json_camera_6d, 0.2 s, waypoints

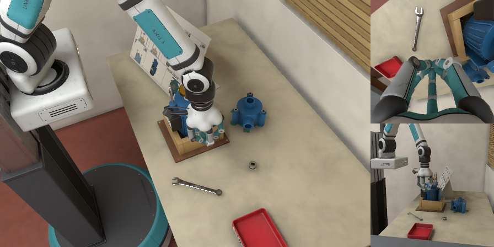R 64 42 970, 13 63 76, 83 -49 27, 6, tips 0 -11 145, 10 -3 145, 7 9 145, -6 9 145, -10 -4 145. Base. Camera 973, -8 -62 -78
{"arm": {"position": [0.064, 0.042, 0.970], "rotation": [-0.542, -0.598, 0.590, 0.830, -0.491, 0.265], "gripper": 0.006, "thumb": [0.000, -0.011, 0.145], "index": [0.010, -0.003, 0.145], "middle": [0.007, 0.009, 0.145], "ring": [-0.006, 0.009, 0.145], "little": [-0.010, -0.004, 0.145]}, "base": [0.000, 0.000, 0.000]}

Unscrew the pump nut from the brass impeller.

{"arm": {"position": [0.049, -0.016, 0.953], "rotation": [-0.193, -0.752, 0.630, 0.975, -0.218, 0.039], "gripper": 0.003, "thumb": [0.000, -0.010, 0.144], "index": [0.008, -0.003, 0.144], "middle": [0.006, 0.008, 0.143], "ring": [-0.005, 0.007, 0.144], "little": [-0.008, -0.003, 0.143]}, "base": [0.000, 0.000, 0.000]}
